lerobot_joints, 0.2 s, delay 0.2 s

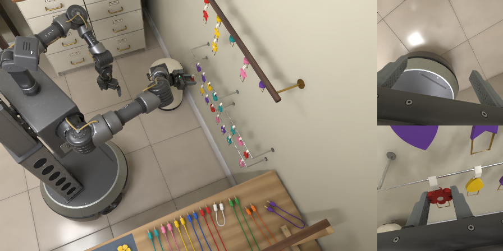R joints 89 11 -121 71 -52 -53 -8, 765 -214 701, 82 -33 -47, -37 -93 0, 37. L joints 92 12 -129 111 -52 -11 -152, 420 131 577, 0 0 -100, 39 -92 0, 110. Torso joints 528. Base. Camera -29 -882 2085, 36 30 -88, 70 -71 4
{"right_j1.pos": 88.7, "right_j2.pos": 10.9, "right_j3.pos": -121.4, "right_j4.pos": 71.1, "right_j5.pos": -51.9, "right_j6.pos": -52.8, "right_j7.pos": -8.3, "right_grip.pos": 34, "left_j1.pos": 92.1, "left_j2.pos": 11.6, "left_j3.pos": -129.5, "left_j4.pos": 110.7, "left_j5.pos": -52.2, "left_j6.pos": -10.8, "left_j7.pos": -152.4, "left_grip.pos": 100, "t1.pos": 527.6, "forward.pos": 0.0, "left.pos": 0.0, "turn_left.pos": 0.0}

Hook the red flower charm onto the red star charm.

{"right_j1.pos": 96.6, "right_j2.pos": 13.6, "right_j3.pos": -113.8, "right_j4.pos": 79.1, "right_j5.pos": -66.6, "right_j6.pos": -51.2, "right_j7.pos": -2.8, "right_grip.pos": 33, "left_j1.pos": 92.0, "left_j2.pos": 11.6, "left_j3.pos": -129.5, "left_j4.pos": 110.6, "left_j5.pos": -52.1, "left_j6.pos": -10.9, "left_j7.pos": -152.5, "left_grip.pos": 100, "t1.pos": 528.9, "forward.pos": 0.0, "left.pos": 0.0, "turn_left.pos": 0.0}
